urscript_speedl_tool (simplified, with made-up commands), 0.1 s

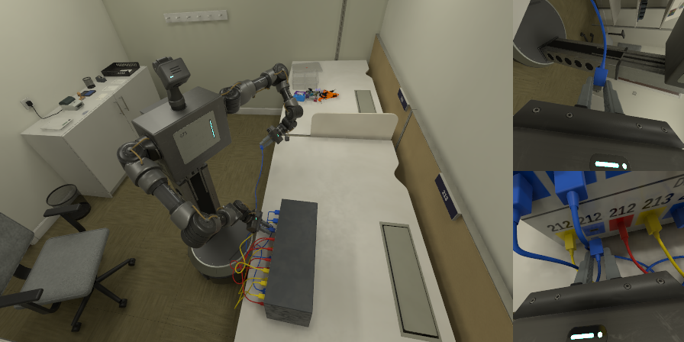R -31 1085 649, 70 69 -15, -21 0 -98, 20. L -44 934 1149, -81 43 -39, -45 -89 -6, 20. Base. Camera 1127, -6 71 70, 100 9 0

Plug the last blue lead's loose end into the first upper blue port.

right: speedl(in_tool([0.024, 0.002, 0.039, 0.00, 0.00, 0.00]), a=5)
right: rq_move(255)
left: speedl(in_tool([0.000, 0.000, 0.000, 0.00, 0.00, 0.00]), a=5)
left: rq_move(255)
set_base([0.000, 0.000, 0.00])
